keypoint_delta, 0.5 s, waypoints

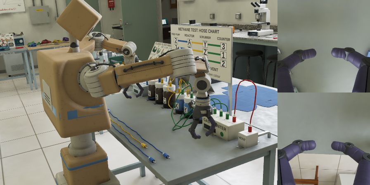R 230 551 1165, 0 100 0, 89 0 45, 26, tips 0 -22 130, 0 21 131. L -69 550 1781, -1 100 0, -94 -1 -35, 26, tips 0 22 130, 0 -21 131. Base. Camera 629, -2 28 96, 100 7 0

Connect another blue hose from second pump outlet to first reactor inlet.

R502501499499499500499499500t500500500i500500500 L501500499504500502496500499t500500500i500500500 B468517500
